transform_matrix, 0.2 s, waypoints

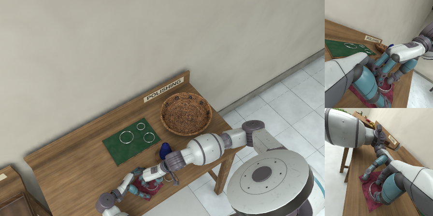R 551 118 31, 3 5 -100, 60 80 6, 25, tips 22 37 153, 31 82 155, 6 82 155. L 570 136 20, -46 -71 -53, -79 60 -11, 118, tips 24 8 152, 30 -130 153, 6 -130 154. Base. Camera -5 421 1619, 46 -34 -82, -63 -78 -4
right matrix: -0.803 0.595 0.034 0.551 0.596 0.801 0.051 0.118 0.003 0.061 -0.998 0.031; gripper: 0.025; thumb: 0.022 0.037 0.153; index: 0.031 0.082 0.155; middle: 0.006 0.082 0.155
left matrix: -0.394 -0.794 -0.464 0.570 -0.373 0.599 -0.709 0.136 0.840 -0.106 -0.532 0.020; gripper: 0.118; thumb: 0.024 0.008 0.152; index: 0.030 -0.130 0.153; middle: 0.006 -0.130 0.154
base: 0.000 0.000 0.000

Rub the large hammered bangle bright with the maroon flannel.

right matrix: -0.803 0.594 0.033 0.557 0.595 0.802 0.045 0.114 0.001 0.056 -0.998 0.025; gripper: 0.086; thumb: 0.026 -0.003 0.154; index: 0.032 0.099 0.157; middle: 0.003 0.108 0.159
left matrix: -0.389 -0.793 -0.468 0.569 -0.377 0.601 -0.705 0.136 0.840 -0.098 -0.533 0.013; gripper: 0.116; thumb: 0.017 0.008 0.151; index: 0.030 -0.130 0.154; middle: 0.002 -0.128 0.155
